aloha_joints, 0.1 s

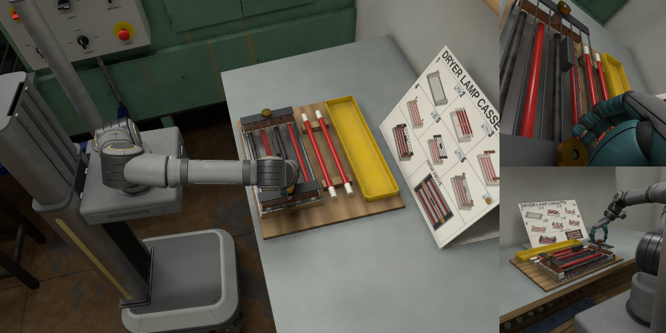R joints 77 57 72 81 -19 67 -75, 490 -163 101, -1 -1 -100, 49 87 -1, 35, tips 13 15 105, 20 63 105, 5 63 106. Torso joints 521. Base. Camera 460 -816 1009, -6 63 -78, 99 -8 -13
[1.336, 1.001, 1.257, 1.417, -0.328, 1.172, -1.311, 0.43, 0.013, 0.015, 0.105, 0.020, 0.063, 0.105, 0.005, 0.063, 0.106, 0.521, 0.000, 0.000, 0.000]

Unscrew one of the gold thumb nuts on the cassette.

[1.504, 0.715, 1.217, 1.771, -0.224, 0.674, -0.832, 0.44, 0.013, 0.015, 0.105, 0.020, 0.063, 0.105, 0.005, 0.063, 0.106, 0.521, 0.000, 0.000, 0.000]
